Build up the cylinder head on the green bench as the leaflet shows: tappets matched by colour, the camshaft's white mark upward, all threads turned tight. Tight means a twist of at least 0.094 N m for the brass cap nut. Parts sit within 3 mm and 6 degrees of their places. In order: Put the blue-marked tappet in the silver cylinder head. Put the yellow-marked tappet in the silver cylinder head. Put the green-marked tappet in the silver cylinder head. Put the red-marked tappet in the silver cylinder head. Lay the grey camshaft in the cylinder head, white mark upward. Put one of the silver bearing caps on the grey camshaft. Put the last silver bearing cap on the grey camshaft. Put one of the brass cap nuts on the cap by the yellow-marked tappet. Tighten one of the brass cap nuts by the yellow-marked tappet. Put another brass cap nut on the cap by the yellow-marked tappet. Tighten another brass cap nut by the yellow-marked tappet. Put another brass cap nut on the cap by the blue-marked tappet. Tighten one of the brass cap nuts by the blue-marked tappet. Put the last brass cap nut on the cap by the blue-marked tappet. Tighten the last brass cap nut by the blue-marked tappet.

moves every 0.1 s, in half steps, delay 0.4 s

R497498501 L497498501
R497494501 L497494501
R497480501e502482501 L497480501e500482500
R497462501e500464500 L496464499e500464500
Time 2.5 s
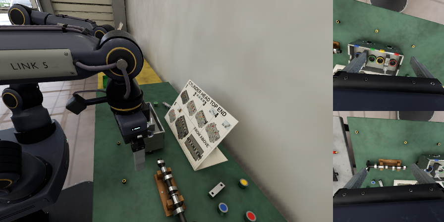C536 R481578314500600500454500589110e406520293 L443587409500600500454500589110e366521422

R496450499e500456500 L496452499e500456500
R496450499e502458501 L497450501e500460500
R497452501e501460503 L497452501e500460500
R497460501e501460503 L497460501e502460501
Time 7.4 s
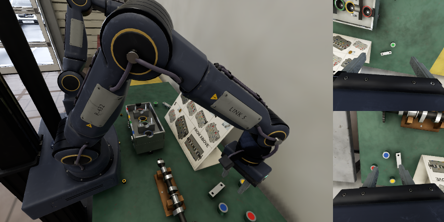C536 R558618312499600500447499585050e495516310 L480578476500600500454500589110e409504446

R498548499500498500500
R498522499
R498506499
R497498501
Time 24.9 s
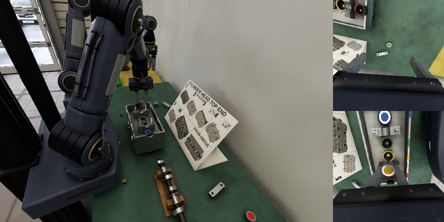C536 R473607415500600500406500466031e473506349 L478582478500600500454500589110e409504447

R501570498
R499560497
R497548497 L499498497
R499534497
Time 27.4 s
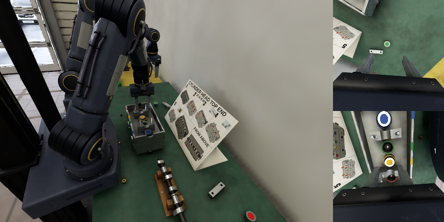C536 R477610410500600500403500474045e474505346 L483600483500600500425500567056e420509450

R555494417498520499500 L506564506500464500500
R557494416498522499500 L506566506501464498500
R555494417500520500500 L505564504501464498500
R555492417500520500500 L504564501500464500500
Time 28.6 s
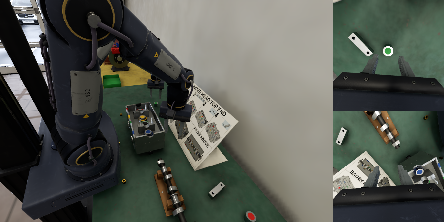C536 R515606355499600501403499522045e470502310 L488643486500600500400500494050e445526456

R505518491
R501506498498502499500
hold
hold
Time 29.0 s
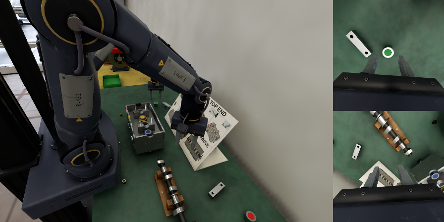C536 R523609344500600501406499534045e471503309 L488644486500600500400500492050e445526455

L499512497
L499526497
L499532497
L499532497
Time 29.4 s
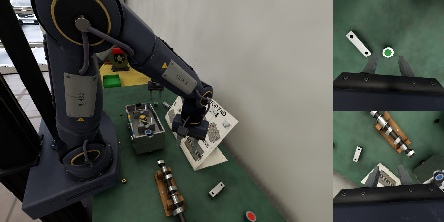C536 R523609343500600500406500535045e472503309 L488644486500600500400500492050e445526455

L499526497
L500520500
hold
L498502499
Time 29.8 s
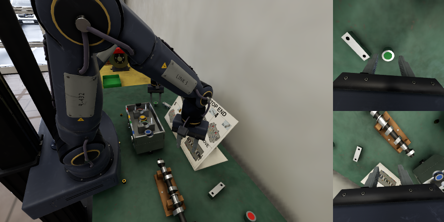C536 R523609344500600500406500535045e472503309 L488650486500600500400500492050e448530457

L498498499498500499469
hold
hold
hold
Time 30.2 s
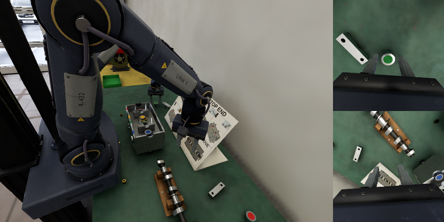C536 R523609344500600500406500535045e472503309 L488653486500600500400500492050e449532458

hold
hold
L498496499
L498476499
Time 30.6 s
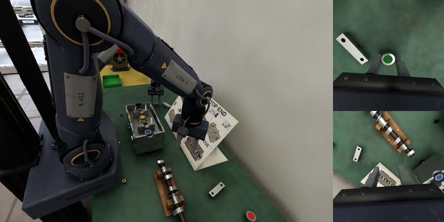C536 R523609344500600500406500535045e472503309 L488653486500600499400500492032e449532458

L498450499500498500500
L497424495502496501500
L497404489500494500500
L495398477500492500500
L493400464500492500500
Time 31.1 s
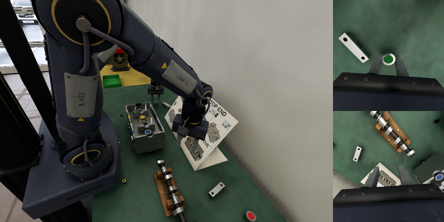C536 R523609344500600500406500535045e472503309 L488648486500600499400500491032e447529457

L492412449500492500500
L490422434500492500500
L488436420499492502500
L486448409499492502500
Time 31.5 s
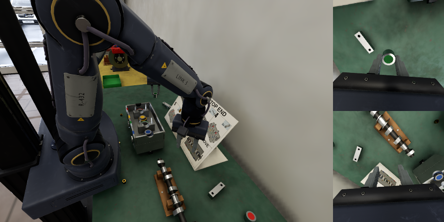C536 R523609344500600500406500535045e472503309 L488627481501600500401500486032e438516449

L486464403500494500500
L487476401500494500500
L485480398500494500500
L484482396500494500500
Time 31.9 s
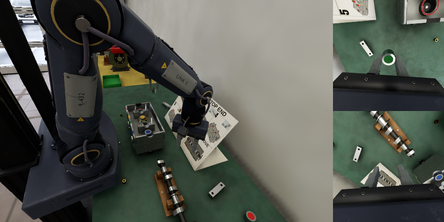C536 R523609344500600500406500535045e472503309 L485612464500600500402500480032e428506438

L483484398498494499500
L485484398497494501500
L485484398499494502500
L485484398500494500500
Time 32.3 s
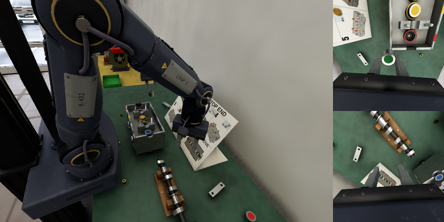C536 R523609344500600500406500535045e472503309 L482608442500600501403501475032e421502430

L483484398498492499500
L485488405498494499500
L489508433500496500500
L493524464500496500500
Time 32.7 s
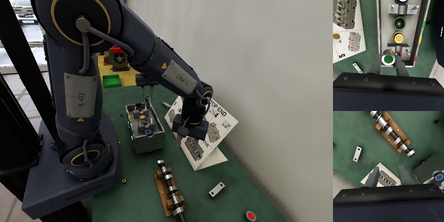C536 R523609344500600500406500535045e472503309 L479605419500600501404500471032e416499423

L496518486
hold
hold
hold
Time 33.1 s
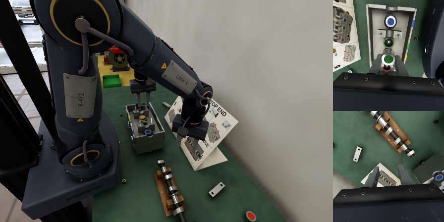C536 R523609343500600500406500535045e472503309 L477606404500600500406500467032e417499417

L499522502
L499548502
L499566502
L500570500
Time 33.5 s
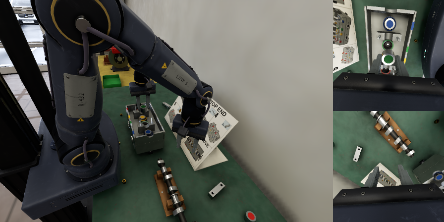C536 R523609343500600500406500535045e472503309 L477607403500600500406500467032e417499416

L498560499
L498546499
L497534501
L496526501
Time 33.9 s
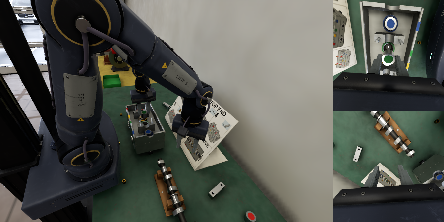C536 R523609343500600500406500535045e472503309 L478620404500600500406500467032e427502413

L496524501
L497522501
L497512501
hold
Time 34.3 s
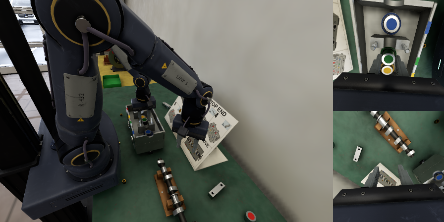C536 R523609343500600500406500535045e472503309 L478629403500600500406500467032e434505411

hold
L496500499500500500514
hold
hold
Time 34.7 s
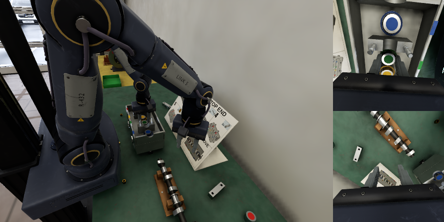C536 R523609343500600500406500535045e472503309 L478632404500600500406500467032e437507410

hold
hold
hold
R506502494500500500504 L499486502
R525512483501498498500 L499462502
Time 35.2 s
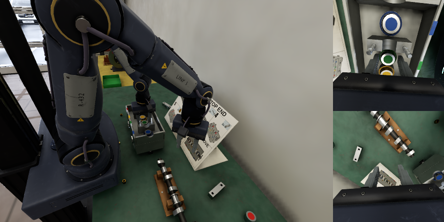C536 R523609343500600500406500535045e472503309 L478632403500600500406500467046e437507410

R545522471501496498500 L497436501
R563532456500494500500 L497410501500502500500
R574538449500494500500 L495412522500506500500
R578538448500494500500 L492434556500512500500
R578538450501494498500 L489462585499514502500
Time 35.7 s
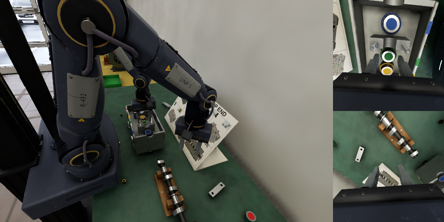C536 R529612340500600500406500534049e476504311 L478624404500600500406500467046e430503412

R578538448499492497500 L488482599499516502500
R579538446499492497500 L486492605500516500500
R576538447501494498500 L486494605503514499500
R576538447500494500500 L488494606502514501500
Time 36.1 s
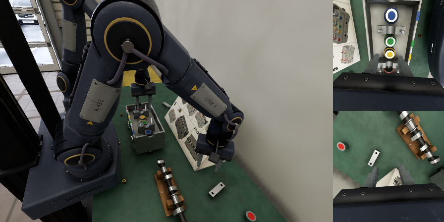C536 R547621328499600501404499529049e490511312 L477609414500600499403500474046e418499421

R578536448498494499500 L488494606500514500500
R578538448499494497500 L486494605500514500500
R576540449501492498500 L486494607502514501500
R559540461501494498500 L486494605502514501500
